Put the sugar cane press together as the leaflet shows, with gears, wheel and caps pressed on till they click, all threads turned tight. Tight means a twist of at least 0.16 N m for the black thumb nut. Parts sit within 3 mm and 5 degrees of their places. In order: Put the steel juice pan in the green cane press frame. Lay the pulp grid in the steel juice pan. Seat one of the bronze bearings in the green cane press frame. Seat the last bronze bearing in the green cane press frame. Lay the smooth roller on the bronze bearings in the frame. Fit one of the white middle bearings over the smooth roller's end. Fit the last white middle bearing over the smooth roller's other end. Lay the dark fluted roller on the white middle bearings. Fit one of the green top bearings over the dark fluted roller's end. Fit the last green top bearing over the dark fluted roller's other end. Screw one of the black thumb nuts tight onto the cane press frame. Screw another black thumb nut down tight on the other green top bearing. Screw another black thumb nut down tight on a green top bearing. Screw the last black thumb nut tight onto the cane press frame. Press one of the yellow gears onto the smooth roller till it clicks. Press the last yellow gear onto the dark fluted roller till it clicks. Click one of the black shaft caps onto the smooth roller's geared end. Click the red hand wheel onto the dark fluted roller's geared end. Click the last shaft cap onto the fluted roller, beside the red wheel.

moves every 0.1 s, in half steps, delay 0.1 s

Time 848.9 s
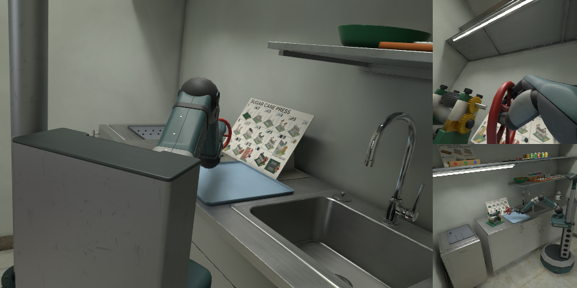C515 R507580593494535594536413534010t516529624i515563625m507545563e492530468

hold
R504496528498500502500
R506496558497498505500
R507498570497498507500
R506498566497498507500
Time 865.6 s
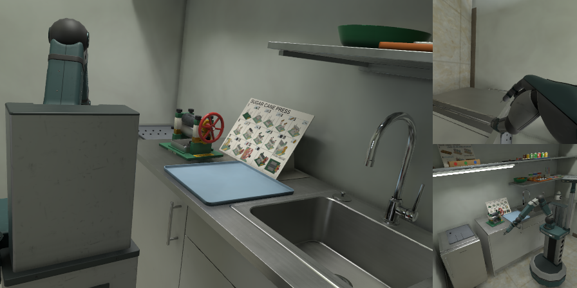C515 R378602609538573557417500556029t515517624i515577625m507544574e400505499

B575499490
B576499490
B576499489
B576499489
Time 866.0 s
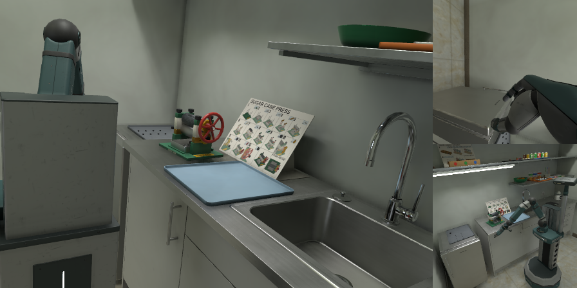C515 R366602637540573555419500559029t515517624i515577625m507544574e384505526

B577499489
B577499489
B577499489
B577499489
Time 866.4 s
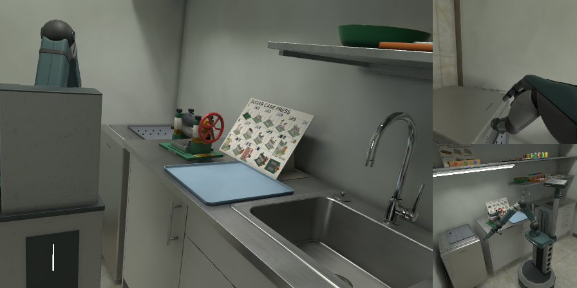C515 R355602666542573554421500562029t515517624i515577625m507544574e369505555

B577499489
B575499489
B574499489
B573499489
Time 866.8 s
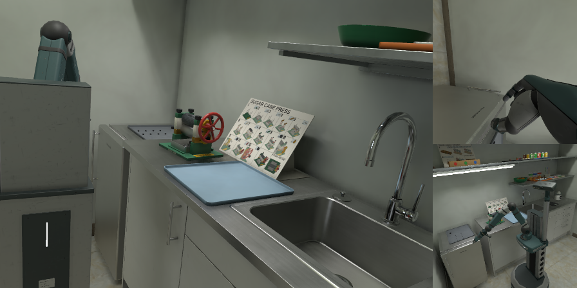C515 R345602696544573552423500564029t515517624i515577625m507544574e355505584

B571499490
B570500490
B569500491
B567499489
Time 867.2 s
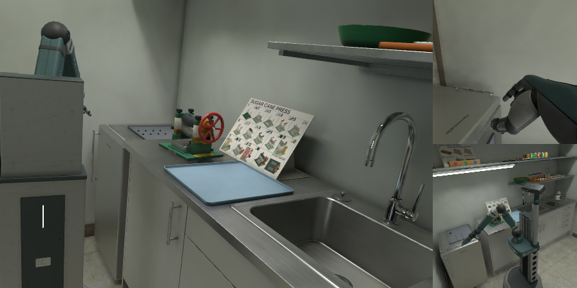C515 R336602724545573551425500567029t515517624i515577625m507544574e343505612

B564499489
B561500491
B559500493
B556500491
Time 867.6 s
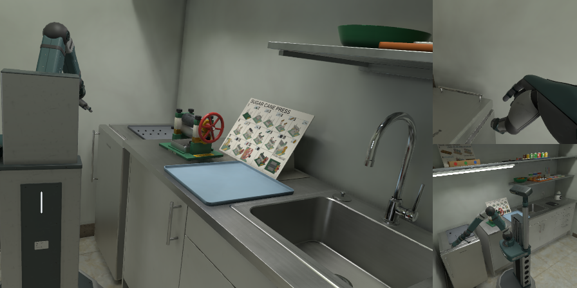C515 R329602750547573550427500569029t515517624i515577625m507544574e333505638

B553499491
B550500491
B548500493
B544500494
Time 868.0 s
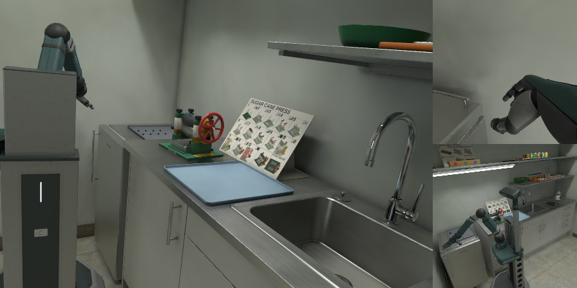C515 R324602771548573548429500571029t515517624i515577625m507544574e325505659

B540500493
B537500494
B534500494
B530500495
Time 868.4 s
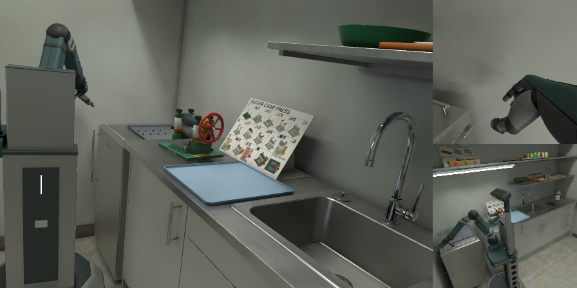C515 R320602788549573548430500572029t515517624i515577625m507544574e319505676

B526500496
B522500496
B518500497
B514500498
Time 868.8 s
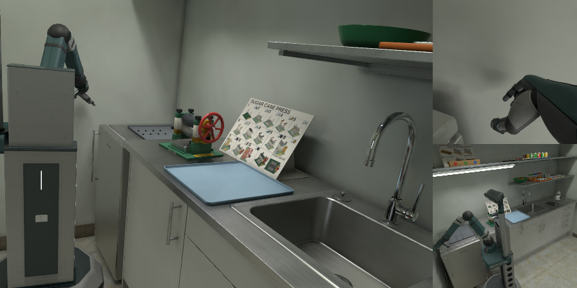C515 R318602799550573547431500573029t515517624i515577625m507544574e316505687

B510500498
B506500498
hold
hold
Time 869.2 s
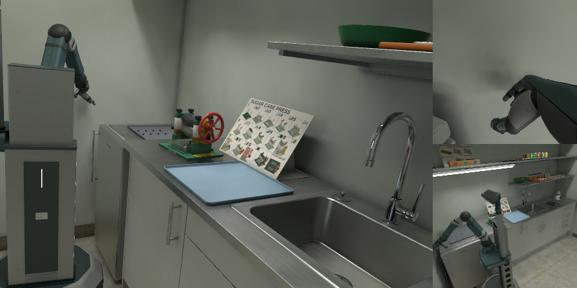C515 R317602803550573547432500573029t515517624i515577625m507544574e314505691

hold
E493501
E473502
E444504
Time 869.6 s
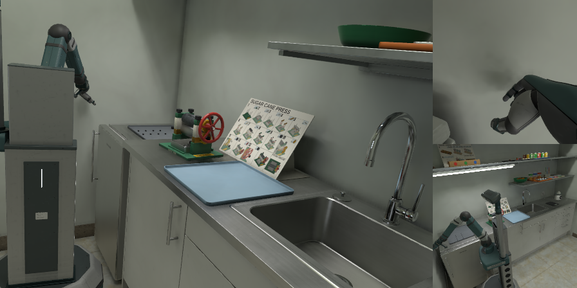C515 R317602803550573547432500573029t515517624i515577625m507544574e314505691

E413506
E384508
E360510
E345511
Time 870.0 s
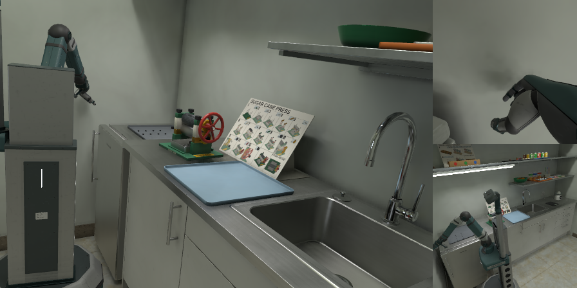C515 R318602803550573547432500573029t515517624i515577625m507544574e314505691

E338512
E341512
E353511
E372509
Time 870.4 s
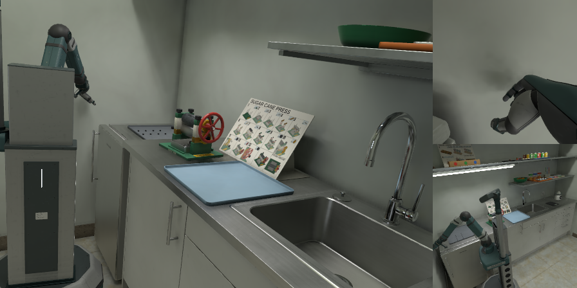C515 R318602803550573547432500573029t515517624i515577625m507544574e314505691

E399507
E431505
hold
hold
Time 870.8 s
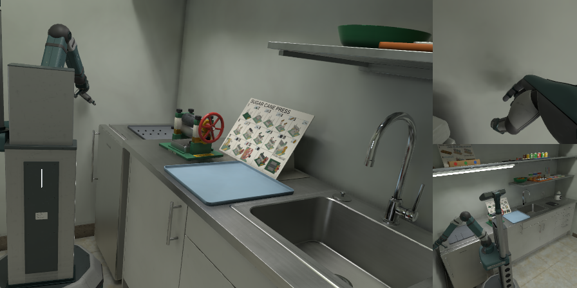C515 R318602803550573547432500573029t515517624i515577625m507544574e314505691

hold
hold
hold
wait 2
R525504513500504500500t501503500i501498500
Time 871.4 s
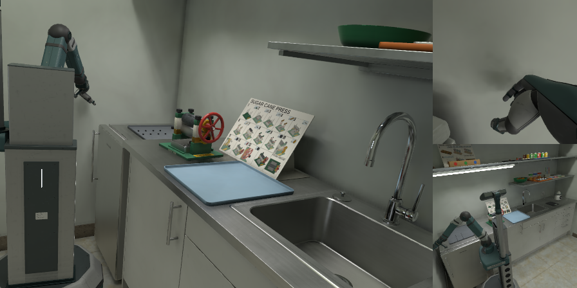C515 R317602803550573547432500573029t515517624i515577625m507544574e314505691

R553508528500510500500t501511499i501490499m500500498
R577512540500514500500t501504500i501496500m499500500
R592514542500516500500t501512498i501488498m500500498
R600514540500518500500t499497501i499502501m500500501
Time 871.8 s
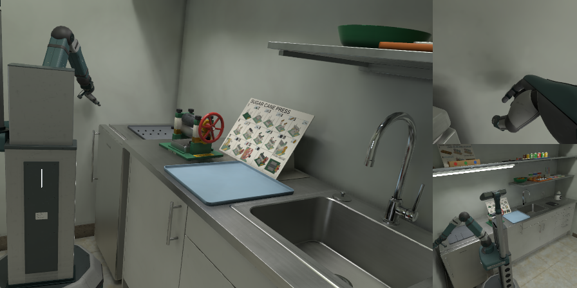C515 R327603808553573543436500577019t516524624i516571625m506544573e317507696

R602514536500518500500
R602514532500516500500t499494501i499505501
R603514530501516498500
R607514525501516498500
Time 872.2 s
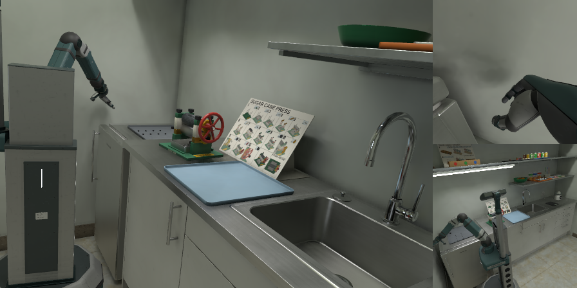C515 R348606816557574536447500585021t515522625i515572626m506544574e323513704

R607514521501516498500
R606512518502516501500
R607512513500516500500
R607514509501516498500
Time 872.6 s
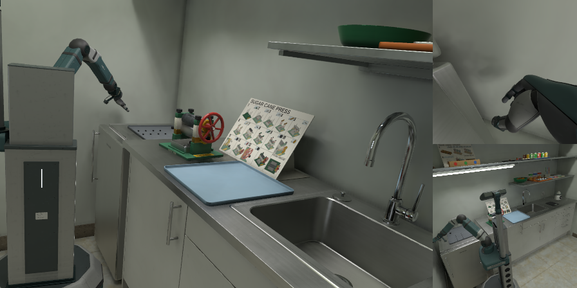C515 R370609821561573529457500590022t515521624i515572625m506544574e332520710

R606514506501516498500
R608512503501516498500
R608512500501516498500
R605512496500514500500
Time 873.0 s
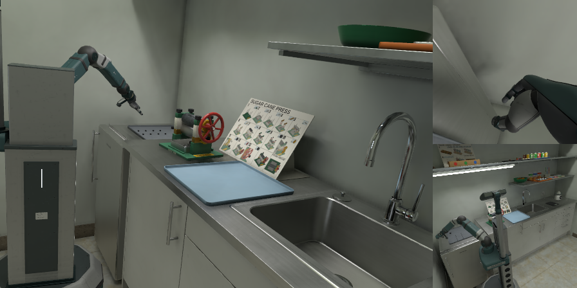C515 R393612822564573522468500595022t515521624i515572625m506544574e341527714

R606510495500514500500
R604510491501514498500
R600512486501514498500
R587510485501512498500
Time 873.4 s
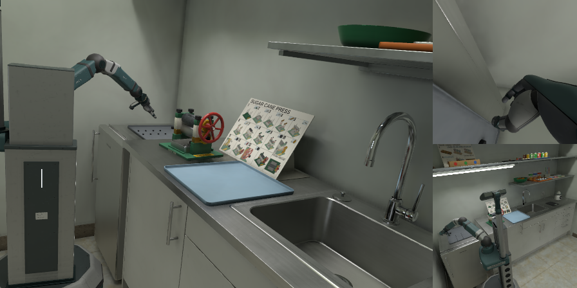C515 R416615821566573514478501598022t515521624i515572625m506544574e350536716

R573506488501510498500
R556504489500508500500
R541504490500506500500
R520502494
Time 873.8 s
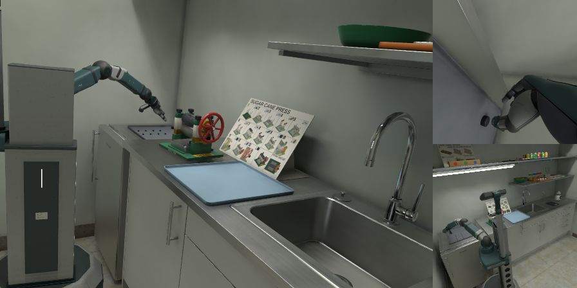C515 R432616818567574509486500599022t515521624i515572625m506544574e357543717

hold
hold
R500500500
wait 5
R499500502
hold
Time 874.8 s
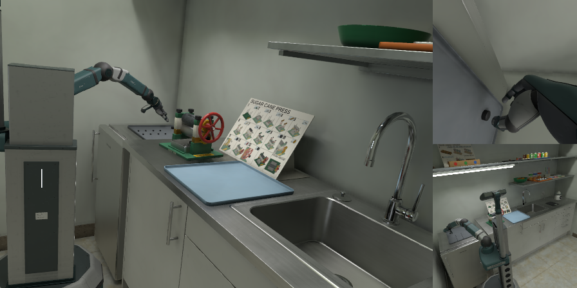C515 R434617818567573509487500599022t515521624i515572625m506544574e358544717

hold
hold
R516518500500502500500
R531536503500504500500
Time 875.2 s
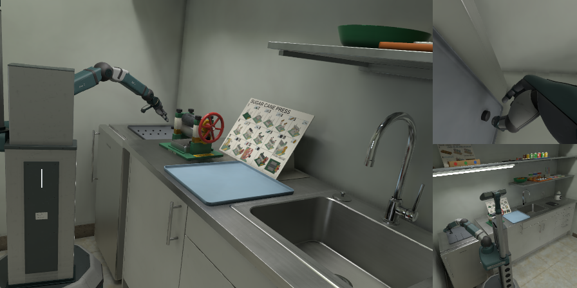C515 R434617818567573509487500599022t515521624i515572625m506544574e358544717

R536542503
R530534504501502498500
R527530502501502498500
R524526503500502500500
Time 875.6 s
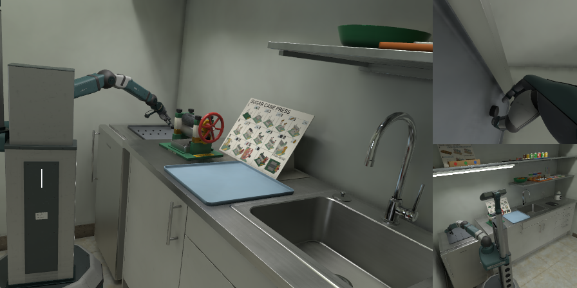C515 R441625818568573507489500599022t515521624i515572625m506544574e362554719

R515516502500502500500
hold
hold
hold
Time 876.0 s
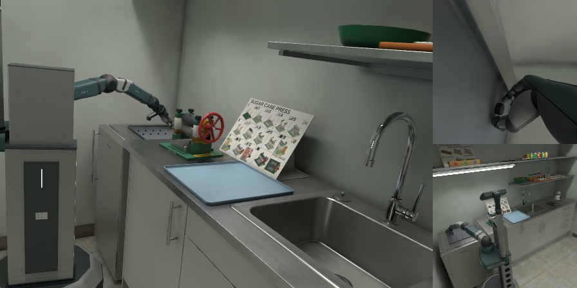C515 R444628819568573506490500600022t515521624i515572625m506544574e364559720

hold
Rt500512500i500488500
hold
Rt500512500i501488500
Rt501503499i501496499
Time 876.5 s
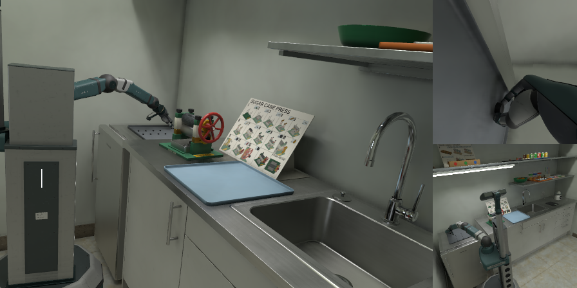C515 R444628819568573506490500600010t515529625i515564626m506544574e364559720

Rt501507498i501492497m500500498
Rt502511496i502488495m500500497
Rt501512496
Rt501513497i502488497m500500497
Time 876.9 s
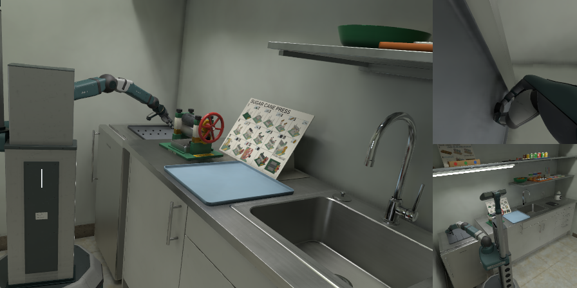C515 R444628819568573506490500600009t515529624i515563625m506544572e364559720

R500490500t501513497m500500497
R500472500m500500497
R495450504506502501500
R486432512514506504500m500500497
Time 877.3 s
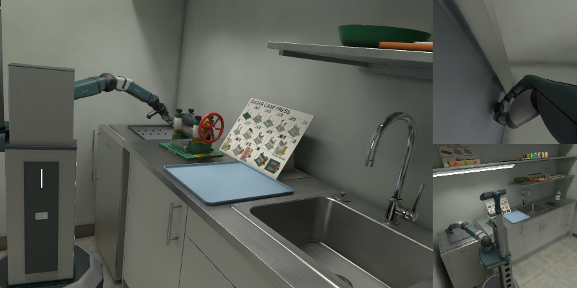C515 R444624819568573507491500600009t515530624i515563626m507544568e364558719

R475426522522508506500
R467430527530510509500
R465436530534510509500m500500497
R462438531536508510500
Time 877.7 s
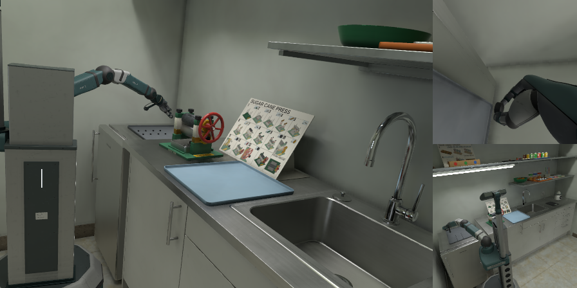C515 R438609824565575516498481598009t515530624i515563626m507544566e360548718

R463438529535508512500
R463440529535506512500m500501498
R463440529535504512500
R462440528534504514500
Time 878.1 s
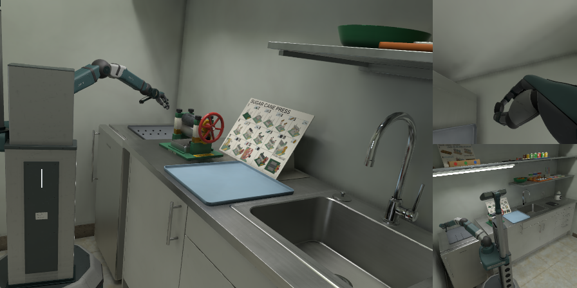C515 R430596831560574532506457590009t515530624i515563626m507545563e356541717

R463440527534502514500
R463440527534502514500
R463444527533500515500
R463442527535500516500
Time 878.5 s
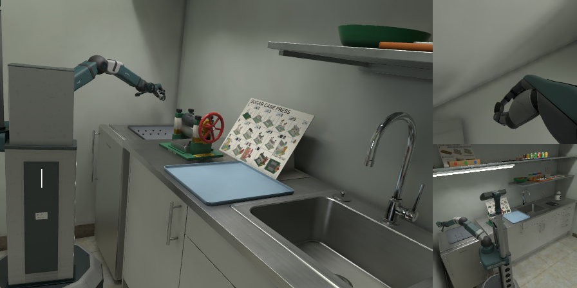C515 R422583837553569549513437576009t515530624i515563626m507545562e352536716

R461442525535498516500
R459442524533496515500
R462444524533496515500
R462444524535494516500
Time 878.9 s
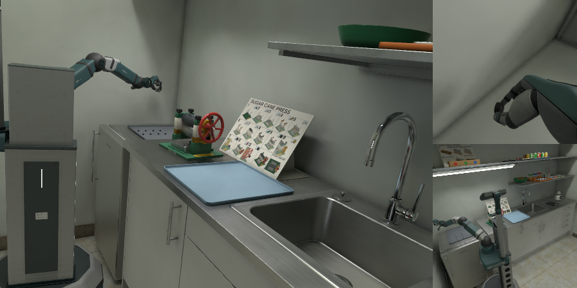C515 R414570843544561566520422559009t515530624i515563626m507545562e349534716

R461444525535494516500
R460446523532492517500
R461448521532490517500
R461448521530490516500
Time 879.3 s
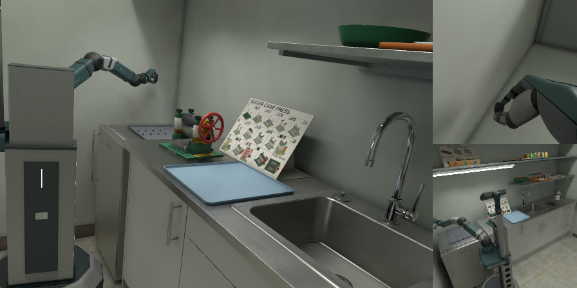C515 R405558849533548581529413540009t515530624i515563626m507545562e346533717

R466452521528490515500
R471458517525490513500
R476466513520492510500
R480474509515494507500
